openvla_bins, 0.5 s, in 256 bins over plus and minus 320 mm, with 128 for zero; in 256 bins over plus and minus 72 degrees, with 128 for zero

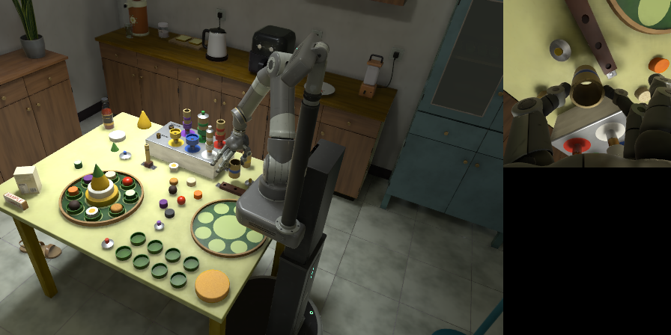R -84 -23 1944, -13 81 58, -86 20 -47, 54, tips 0 -41 176, 30 111 168, 0 37 178, -30 111 168. Base. Camera 2133, 8 -79 -60

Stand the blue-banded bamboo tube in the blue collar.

123 88 104 127 135 133 66 128 128 128 128 124 131 128 128 128 128 124 131 128 128 128
